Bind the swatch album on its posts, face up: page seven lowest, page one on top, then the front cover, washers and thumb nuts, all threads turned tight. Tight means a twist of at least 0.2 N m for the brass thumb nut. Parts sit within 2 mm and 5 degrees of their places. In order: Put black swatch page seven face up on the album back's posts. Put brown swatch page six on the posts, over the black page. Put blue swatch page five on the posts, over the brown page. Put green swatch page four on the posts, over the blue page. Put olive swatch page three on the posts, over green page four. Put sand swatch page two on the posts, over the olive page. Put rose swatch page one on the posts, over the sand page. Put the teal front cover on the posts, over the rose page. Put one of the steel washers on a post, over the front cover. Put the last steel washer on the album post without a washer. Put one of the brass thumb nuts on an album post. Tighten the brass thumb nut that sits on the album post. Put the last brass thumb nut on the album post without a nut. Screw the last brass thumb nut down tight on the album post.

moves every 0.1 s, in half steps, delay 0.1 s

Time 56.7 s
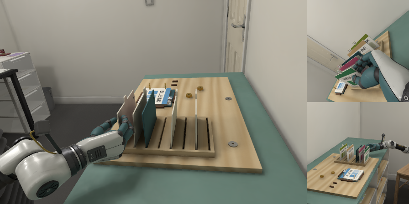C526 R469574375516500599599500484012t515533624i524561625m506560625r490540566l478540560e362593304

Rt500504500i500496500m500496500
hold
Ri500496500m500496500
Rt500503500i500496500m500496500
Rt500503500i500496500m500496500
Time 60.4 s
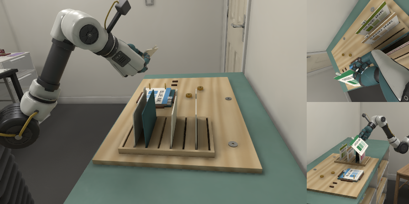C526 R487541417522518596553581473000t515540623i526551624m505553625r490543556l478542551e403568372

R521536559501506537500
R521536559501506537500i498485493m500486492
R521536559502506538500
R521536556501506537500
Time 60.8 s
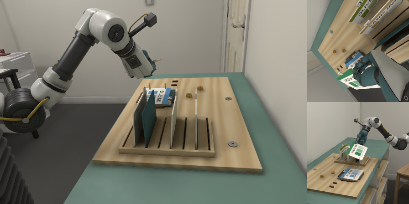C526 R492550429520523595527592472000t515540623i523552624m505553624r490543556l478542551e407559376

R520538552500506535500
R518540546500504533500
R511546533500504524500
R505552520501502513500
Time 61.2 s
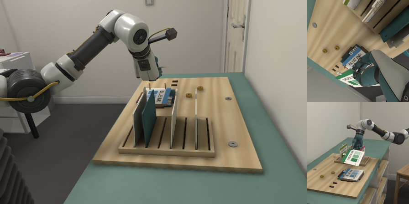C526 R496559440516528595502596472000t515540623i525552624m506553624r490543556l478542551e413545378

R500556508500502506500
R499554501
R497542500
R497526500
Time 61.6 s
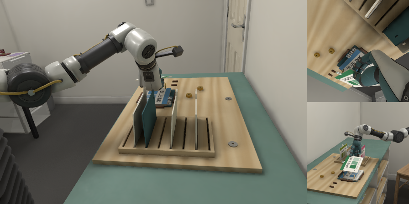C526 R498572443516529594495596472000t515540623i525552624m506553624r490543556l478542551e414545378

R496510501
hold
hold
hold
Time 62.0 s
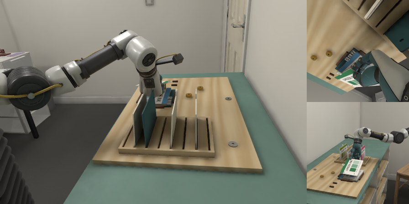C526 R497575443516529594495596472000t515540623i525552624m506553624r490543556l478542551e414545378

hold
Ri494485493
R496496498
R494496500
hold
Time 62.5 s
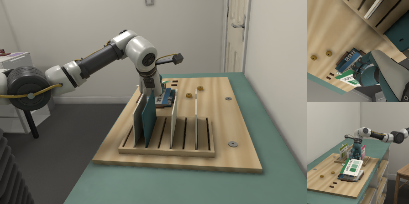C526 R497575443516529594495596472000t515540623i526551624m506553624r490543556l478542551e414545378

hold
hold
R494498500501502504500
R494500500502506509500
R494502500501506510500
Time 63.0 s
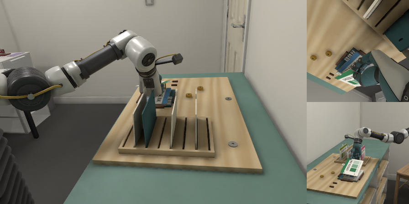C526 R497575443516529594494596472000t515540623i526551624m506553625r490543556l478542551e414546378

R494502500501504510500i493485492
R496506501500502506500
R496510501
R496512504
